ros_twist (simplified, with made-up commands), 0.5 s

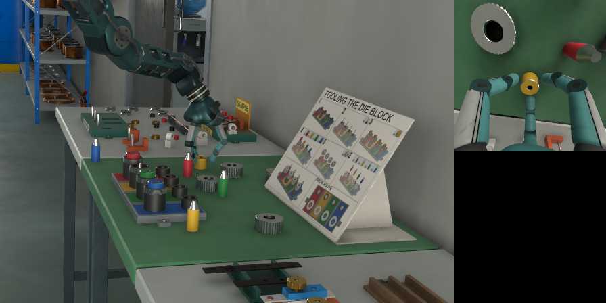R 533 245 833, 0 -1 -100, -95 32 0, 46, tips 0 -31 152, 27 16 152, -27 16 152. Base. Camera -14 -1561 1296, 32 92 -23, 95 -31 6

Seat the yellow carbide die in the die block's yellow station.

twist: {linear: {x: -0.001, y: 0.000, z: -0.003}, angular: {x: 0.00, y: 0.00, z: 0.00}}
gripper: {position: 0.041}
thumb: {thumb_x: 0.000, thumb_y: 0.005, thumb_z: 0.000}
index: {index_x: -0.005, index_y: -0.003, index_z: 0.000}
middle: {middle_x: 0.003, middle_y: -0.002, middle_z: 0.000}
cmd_vel: {linear: {x: 0.000, y: 0.000}, angular: {z: 0.000}}
